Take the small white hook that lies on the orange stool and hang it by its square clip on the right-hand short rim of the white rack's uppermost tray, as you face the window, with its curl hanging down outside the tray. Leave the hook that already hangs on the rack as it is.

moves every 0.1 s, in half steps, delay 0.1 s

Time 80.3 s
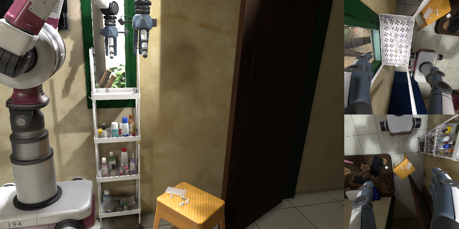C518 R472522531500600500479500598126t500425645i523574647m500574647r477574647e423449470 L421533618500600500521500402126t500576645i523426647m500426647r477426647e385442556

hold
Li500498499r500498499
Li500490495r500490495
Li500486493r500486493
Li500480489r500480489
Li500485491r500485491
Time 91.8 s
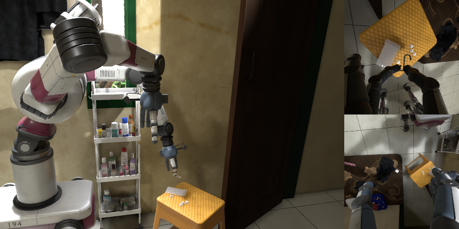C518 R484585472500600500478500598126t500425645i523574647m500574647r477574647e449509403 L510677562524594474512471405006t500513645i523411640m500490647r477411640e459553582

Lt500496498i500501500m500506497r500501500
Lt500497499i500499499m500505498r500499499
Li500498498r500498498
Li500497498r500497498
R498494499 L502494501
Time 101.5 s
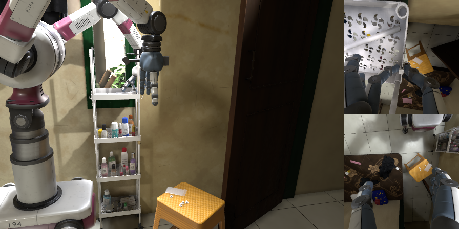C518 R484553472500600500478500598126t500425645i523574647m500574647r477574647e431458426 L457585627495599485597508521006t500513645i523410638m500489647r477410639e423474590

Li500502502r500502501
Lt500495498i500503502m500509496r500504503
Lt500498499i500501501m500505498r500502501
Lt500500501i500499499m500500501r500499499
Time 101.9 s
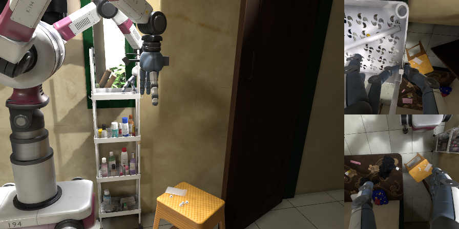C518 R484553472500600500478500598126t500425645i523574647m500574647r477574647e431458426 L457585627495599485597508521006t500513644i523411639m500489647r477411639e423474590

Lt500502500m500498500
Lt500503500m500497500
Lt500504500m500496500
Lt500504500m500496500
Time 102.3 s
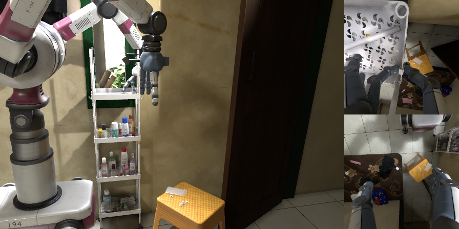C518 R485553472500600500478500598126t500425645i523574647m500574647r477574647e431458426 L457585627495599485597508521010t500515645i523411639m500487647r477411639e423474590

Li500495497r500495497
Li500492494r500492495
Li500491494r500491494
Li500492494r500492494
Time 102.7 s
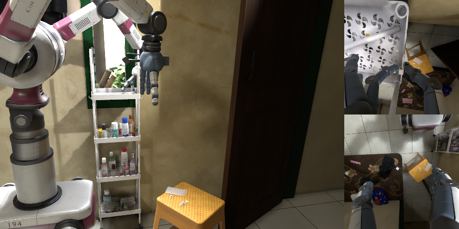C518 R484553472500600500478500598126t500425645i523574647m500574647r477574647e431458426 L457585627495599485597508521017t500518645i523405635m500484647r477405635e423474590

L500494500t500508500m500492499
L500484500t500516500i500497497m500484499r500496497
L500470500t500517500m500483500
L500452500i500498499
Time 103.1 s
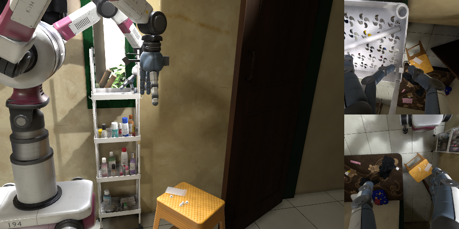C518 R485553472500600500478500598126t500425645i523574647m500574647r477574647e431458426 L457583627495599485597508521035t500526645i523399630m500474646r477398630e422474590

L488436497
L466426491
L440430483r500498498
L420440479
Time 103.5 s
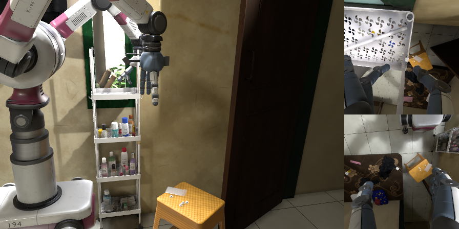C518 R485553472500600500478500598126t500425645i523574647m500574647r477574647e431458426 L453570626495599485597508521052t500536645i523397629m500466647r477399631e417466586

L420456479
L435470485
L458482489
hold
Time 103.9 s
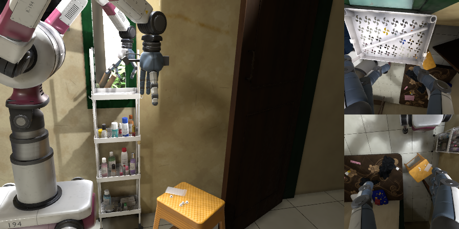C518 R484553472500600500479500598126t500425645i523574647m500574647r477574647e431458426 L438561622495599485598508521053t500536645i523397629m500466647r477399631e407454580

hold
L500500500
hold
hold
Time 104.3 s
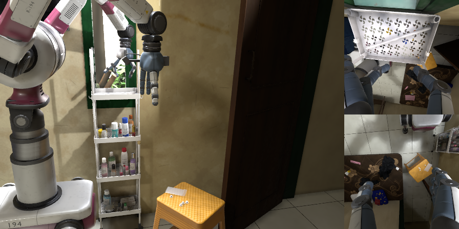C518 R485553472500600500478500598126t500425645i523574647m500574647r477574647e431458426 L437561622495599485597508521053t500536645i523398629m500466647r477399631e405453579

hold
hold
hold
hold
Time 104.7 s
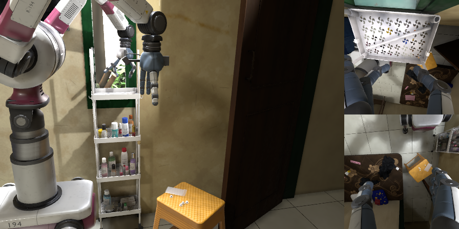C518 R484553472500600500478500598126t500425645i523574647m500574647r477574647e431458426 L437561622495599485597508521053t500536645i523398629m500466647r477399631e405453579

hold
hold
hold
hold
